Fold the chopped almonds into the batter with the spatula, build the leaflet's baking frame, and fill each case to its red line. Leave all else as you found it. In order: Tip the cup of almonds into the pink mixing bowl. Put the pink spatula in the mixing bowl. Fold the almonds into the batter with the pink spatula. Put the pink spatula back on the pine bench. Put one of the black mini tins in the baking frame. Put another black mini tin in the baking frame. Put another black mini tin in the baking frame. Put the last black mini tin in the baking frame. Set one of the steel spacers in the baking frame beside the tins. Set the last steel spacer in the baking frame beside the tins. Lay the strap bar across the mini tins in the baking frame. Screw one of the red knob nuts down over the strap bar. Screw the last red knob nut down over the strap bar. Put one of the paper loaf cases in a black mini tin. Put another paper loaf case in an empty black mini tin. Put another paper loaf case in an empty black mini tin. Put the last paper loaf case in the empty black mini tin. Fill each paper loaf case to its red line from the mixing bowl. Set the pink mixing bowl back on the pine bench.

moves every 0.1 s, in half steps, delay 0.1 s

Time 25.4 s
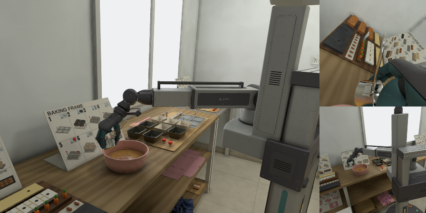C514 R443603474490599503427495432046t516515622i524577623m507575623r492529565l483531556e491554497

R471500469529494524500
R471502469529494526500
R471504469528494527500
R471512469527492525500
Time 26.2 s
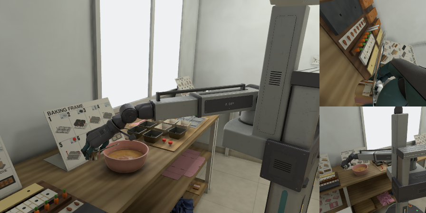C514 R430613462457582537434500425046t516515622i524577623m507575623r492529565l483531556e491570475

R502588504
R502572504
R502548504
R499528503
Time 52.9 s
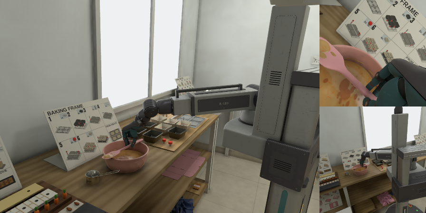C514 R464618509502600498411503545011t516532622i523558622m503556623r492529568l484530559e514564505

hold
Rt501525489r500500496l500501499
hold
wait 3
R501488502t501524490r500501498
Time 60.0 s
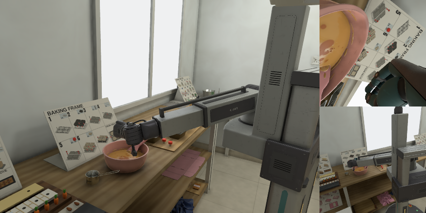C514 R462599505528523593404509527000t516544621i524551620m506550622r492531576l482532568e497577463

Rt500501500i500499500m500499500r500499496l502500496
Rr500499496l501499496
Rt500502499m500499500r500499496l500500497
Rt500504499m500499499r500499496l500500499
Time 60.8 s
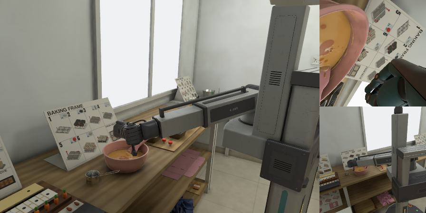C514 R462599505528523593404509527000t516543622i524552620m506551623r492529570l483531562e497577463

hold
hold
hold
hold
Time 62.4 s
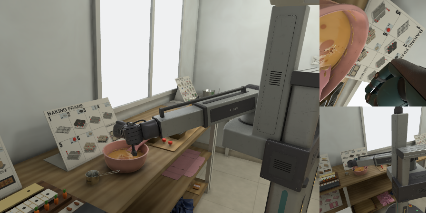C514 R462599505528523593404509527000t516543622i523552620m506551623r492530571l483531563e497577463

hold
hold
hold
hold
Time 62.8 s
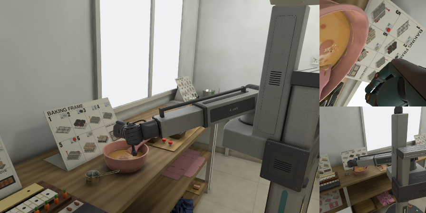C514 R462599505528523593404509527000t516543622i523552620m506551623r492530571l483531563e497577463

hold
hold
hold
hold
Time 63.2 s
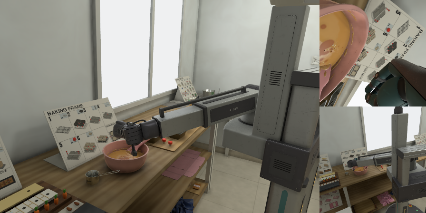C514 R462599505528523593404509527000t516543622i523552620m506551623r492530571l483531563e497577463

hold
hold
hold
hold
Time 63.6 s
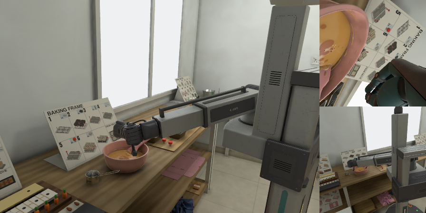C514 R462599505528523593404509527000t516543622i523552620m506551623r492530571l483531563e497577463

hold
hold
hold
hold
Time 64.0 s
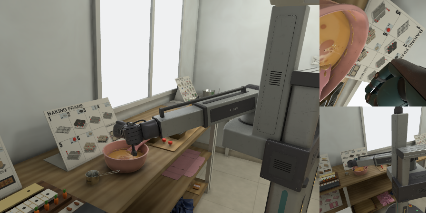C514 R462599505528523593404509527000t516543622i523552620m506551623r492530571l483531563e497577463

hold
hold
hold
hold
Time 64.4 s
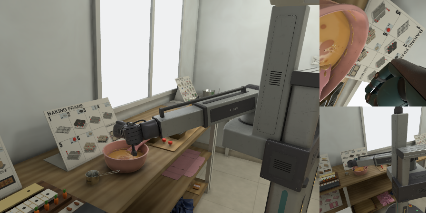C514 R462599505528523593404509527000t516543622i523552620m506551623r492530571l483531563e497577463

hold
hold
hold
hold
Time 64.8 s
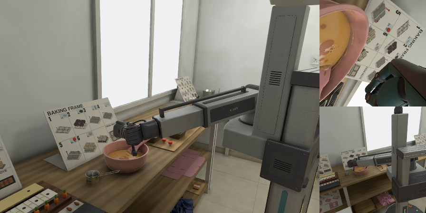C514 R462599505528523593404509527000t516543622i523552620m506551623r492530571l483531563e497577463

hold
hold
hold
hold
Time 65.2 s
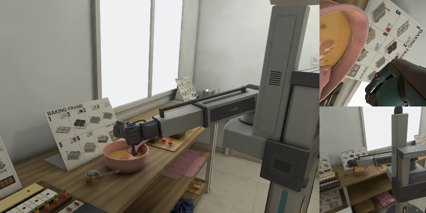C514 R462599505528523593404509527000t516543622i523552620m506551623r492530571l483531563e497577463

hold
hold
hold
hold
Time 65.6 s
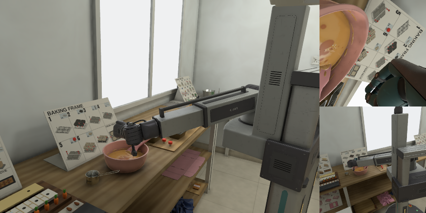C514 R462599505528523593404509527000t516543622i523552620m506551623r492530571l483531563e497577463

hold
hold
hold
hold
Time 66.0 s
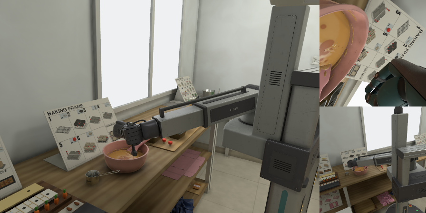C514 R462599505528523593404509527000t516543622i523552620m506551623r492530571l483531563e497577463

hold
hold
hold
hold
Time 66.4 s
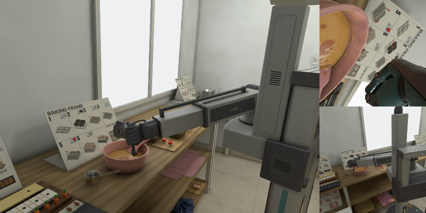C514 R462599505528523593404509527000t516543622i523552620m506551623r492530571l483531563e497577463

hold
hold
hold
hold
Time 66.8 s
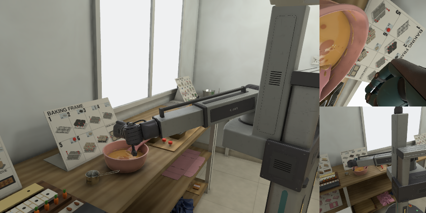C514 R462599505528523593404509527000t516543622i523552620m506551623r492530571l483531563e497577463

hold
hold
hold
hold
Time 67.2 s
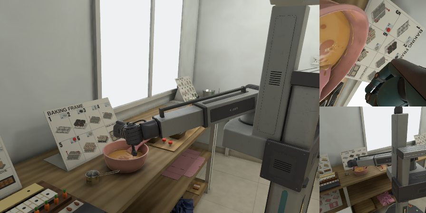C514 R462599505528523593404509527000t516543622i523552620m506551623r492530571l483531563e497577463

hold
hold
hold
hold
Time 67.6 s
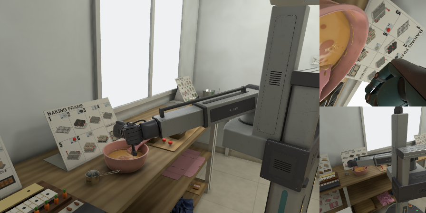C514 R462599505528523593404509527000t516543622i523552620m506551623r492530571l483531563e497577463

hold
hold
hold
hold
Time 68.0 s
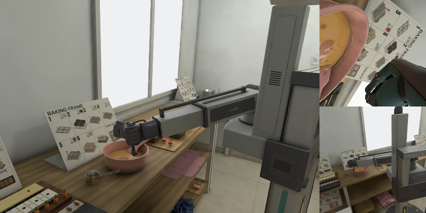C514 R462599505528523593404509527000t516543622i523552620m506551623r492530571l483531563e497577463

hold
Rt500503498
hold
hold
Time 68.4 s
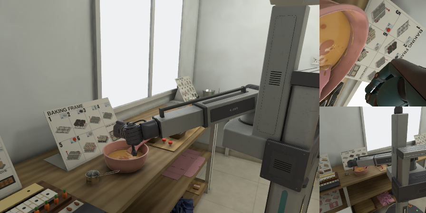C514 R462599505528523593404509527000t516543621i523552620m506551622r492530571l483531563e497577463

Rt500503499
hold
hold
hold
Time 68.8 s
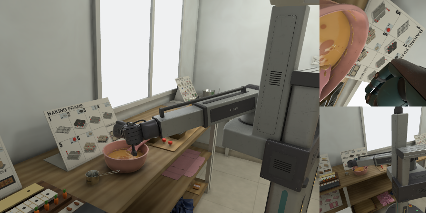C514 R462599505528523593404509527000t516542621i523552620m506550622r492530571l483531563e497577463

hold
hold
hold
hold
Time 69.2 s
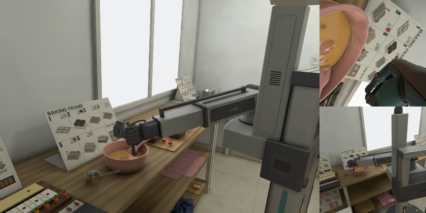C514 R462599505528523593404509527000t516542621i523552620m506550622r492530571l483531563e497577463

hold
hold
hold
hold
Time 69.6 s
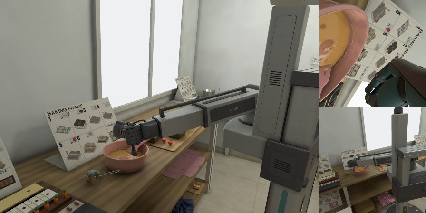C514 R462599505528523593404509527000t516542621i523552620m506550622r492530571l483531563e497577463

hold
hold
hold
hold
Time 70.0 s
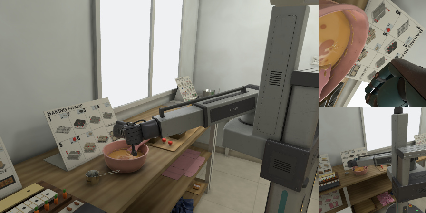C514 R462599505528523593404509527000t516542621i523552620m506550622r492530571l483531563e497577463

hold
hold
hold
hold
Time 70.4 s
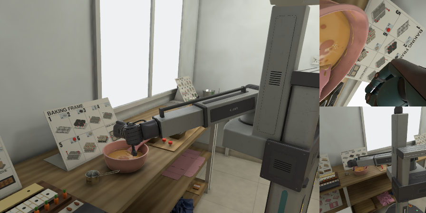C514 R462599505528523593404509527000t516542621i523552620m506550622r492530571l483531563e497577463

hold
hold
hold
hold
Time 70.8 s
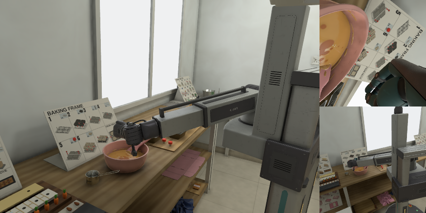C514 R462599505528523593404509527000t516542621i523552620m506550622r492530571l483531563e497577463

hold
hold
hold
hold
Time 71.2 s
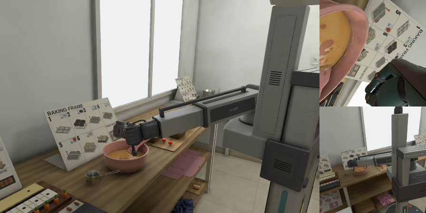C514 R462599505528523593404509527000t516542621i523552620m506550622r492530571l483531563e497577463

hold
hold
hold
hold
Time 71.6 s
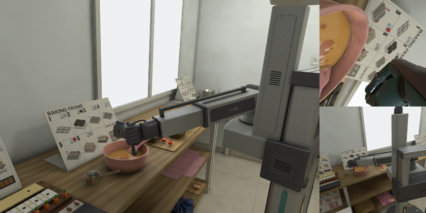C514 R462599505528523593404509527000t516542621i523552620m506550622r492530571l483531563e497577463

B496497500
B486490500
B476482500
B471479500
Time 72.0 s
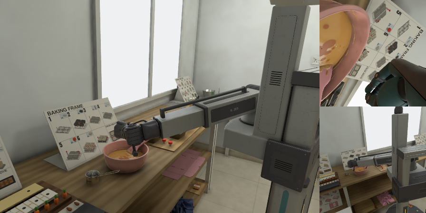C514 R466599505528523593404509527000t516543621i523552620m506550622r492530571l483531563e504576462

B475482500
B487491500
R493506503
hold
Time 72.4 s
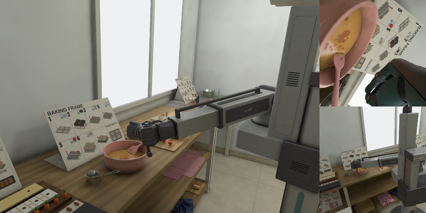C514 R478598503528523593404508527000t516542621i523552620m506550622r492530571l483531563e511577461

hold
hold
hold
hold
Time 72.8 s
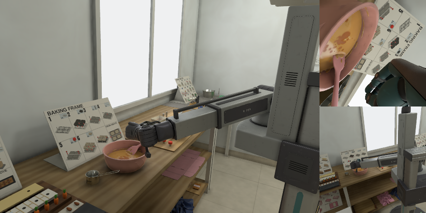C514 R477599503528523593404509527000t516542621i523552620m506550622r492530571l483531563e512577461

hold
R504496505501498506500
R511492504503494512500t500500499i500501501m500502500r499500500l500501502
R520488506505490520500t500491501i501510503m500511501r499501503l500501504
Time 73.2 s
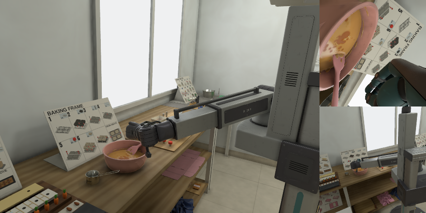C514 R477598503526523594404506526000t516542621i523552620m506551622r492530571l483531563e514577461

R527486507508488527500t499484501i502516503m501518501r499501507l500501505
R530486508508486532500t499484501i500516502m500517500r500500505l500501504
R530484508509486533500i499510501r500501503
R530484508509486533500r500501501l500501502
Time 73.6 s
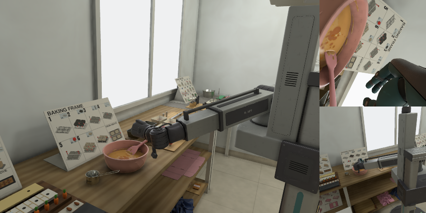C514 R483595504513522597403485516025t515528622i524568624m507568623r491530577l482532567e527580464

R530484508509486533500i500501499l500501502
R530484508509486533500
R530484508509488533500l500500502
R528484509509488533500
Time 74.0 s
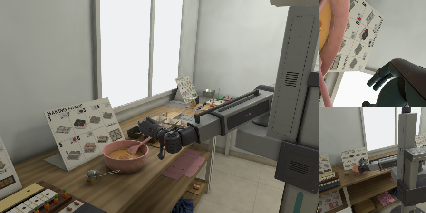C514 R489592506497517598409460505030t514525622i524570623m506570623r491532578l482533569e539584468

R528486509510486533500
R531486510510486533500
R531486510509486533500
R526486510508486532500
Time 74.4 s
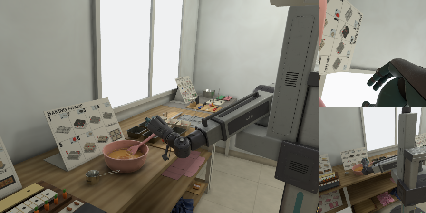C514 R495588507484508598421439492031t514525622i524570623m506570623r491532578l482532570e548590473

R525488511509488529500
R521490508506492523500
R516492506504494518500
R509494505503496512500
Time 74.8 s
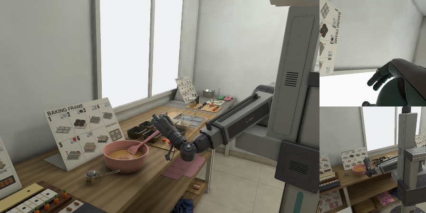C514 R499585508475499597436425483031t514525622i524570623m506570623r491532578l482532570e553594476

R504496505502498505500
hold
R500500504
hold
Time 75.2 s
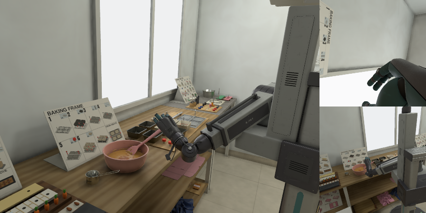C514 R500585508473497596440423481031t514525622i524570623m506570623r491532578l482532570e553595477

hold
hold
hold
hold
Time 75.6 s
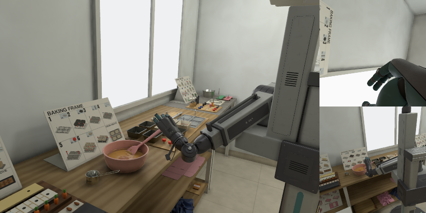C514 R500585508473497596439423481031t514525622i524570623m506570623r491532578l482532570e553595477

hold
hold
hold
hold
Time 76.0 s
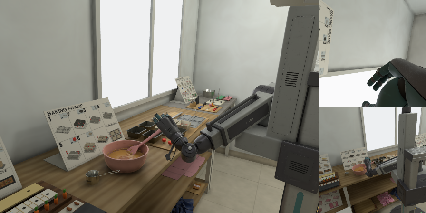C514 R500585508473497596439423481031t514525622i524570623m506570623r491532578l482532570e553595477

hold
hold
hold
hold
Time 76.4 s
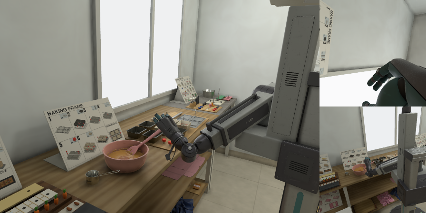C514 R500585508473497596439423481031t514525622i524570623m506570623r491532578l482532570e553595477

hold
R500502504
R500512504e500514500
R501528502e500530500
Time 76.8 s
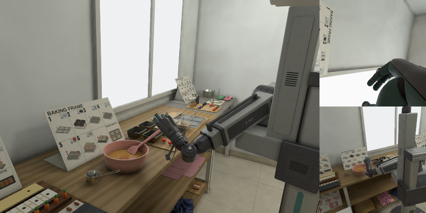C514 R500585508473497596439423481031t514525622i524570623m506570623r491532578l482532570e553596477

R501542502e499544498
R499550503e499552498
R499558503e497558499
R499554503e499554498
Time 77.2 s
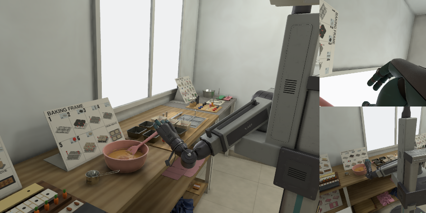C514 R500595508473497596439423481031t514525622i524570623m506570623r491532578l482532570e553607477

R502544504e499546498
R502540504e500540500
R499532503e499536498
R499516503
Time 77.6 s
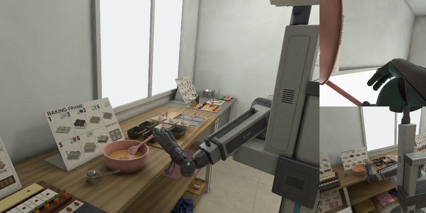C514 R500604508473497596439423481031t514525622i524570623m506570623r491532578l482532570e553614477

hold
hold
hold
hold
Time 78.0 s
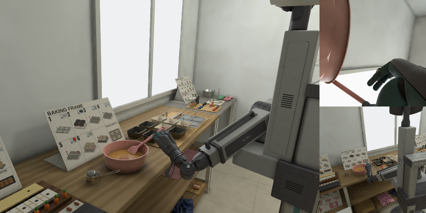C514 R500606508473497596439423481031t514525622i524570623m506570623r491532578l482532570e553616477

hold
hold
hold
hold
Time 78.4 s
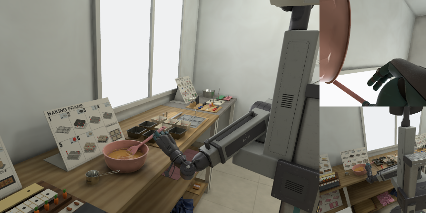C514 R500606508473497596439423481031t514525622i524570623m506570623r491532578l482532570e553616477

R497500512501500502500
R495502522
R493502527
R493500527503498501500
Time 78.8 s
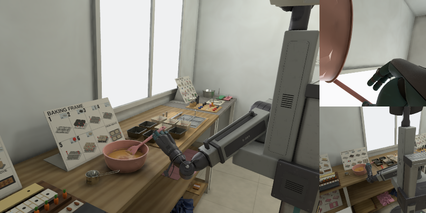C514 R499606511474496596440423480031t514525622i524570623m506570623r491532578l482532570e552617480

R492500530
R493502527
R495502522501500502500
R497500517
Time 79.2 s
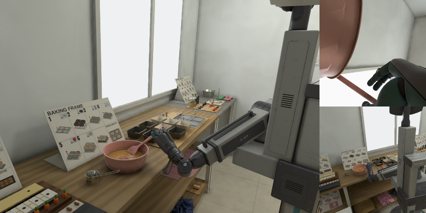C514 R498607516473495596440423479031t514525622i524570623m506570623r491532578l482532570e552618484

hold
R498498505
hold
hold
